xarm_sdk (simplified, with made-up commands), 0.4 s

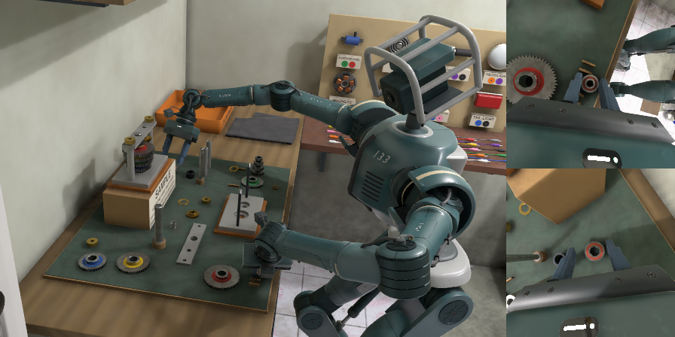R 630 -410 60, 32 44 -84, 82 -58 1, 56. L 400 137 32, -5 -55 -83, -100 10 0, 31. Base. Camera 609 1103 825, -15 -87 -46, -99 13 8
right.set_servo_cartesian([630.2, -409.9, 60.2, 179.4, -33.3, 54.9])
right.set_gripper_position(431)
left.set_servo_cartesian([400.2, 137.0, 32.4, 179.9, -33.6, -95.4])
left.set_gripper_position(243)
base.move(0.0, 0.0, 0.0)

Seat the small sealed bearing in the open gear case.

right.set_servo_cartesian([630.1, -409.9, 60.2, 179.5, -33.3, 54.9])
left.set_servo_cartesian([400.2, 137.0, 39.4, 179.8, -33.6, -95.4])
left.set_gripper_position(6)
base.move(0.0, -0.1, 0.0)
